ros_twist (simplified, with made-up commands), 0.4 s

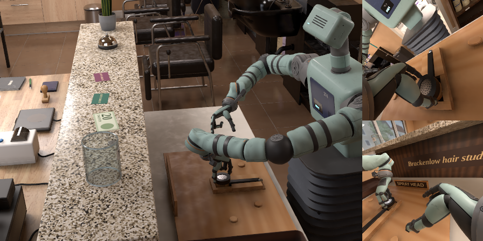R 433 -180 908, 4 82 -57, 100 -5 0, 49, tips 12 -3 104, 13 81 106, 5 36 63. L 496 29 834, 0 0 -100, 91 42 0, 36, tips 14 -6 105, 12 -71 105, 6 -37 53. Camera 950 1541 1853, -18 -88 -45, -98 21 -3

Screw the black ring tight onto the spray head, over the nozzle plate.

right_twist: {linear: {x: 0.000, y: 0.000, z: 0.000}, angular: {x: 0.00, y: 0.00, z: 0.00}}
right_gripper: {position: 0.049}
right_thumb: {thumb_x: 0.000, thumb_y: 0.000, thumb_z: 0.000}
right_index: {index_x: 0.000, index_y: 0.000, index_z: 0.000}
right_middle: {middle_x: 0.000, middle_y: 0.000, middle_z: 0.000}
left_twist: {linear: {x: 0.000, y: 0.000, z: 0.000}, angular: {x: 0.00, y: 0.00, z: 0.00}}
left_gripper: {position: 0.042}
left_thumb: {thumb_x: 0.007, thumb_y: 0.036, thumb_z: 0.000}
left_index: {index_x: -0.003, index_y: -0.035, index_z: 0.000}
left_middle: {middle_x: 0.000, middle_y: 0.000, middle_z: 0.000}
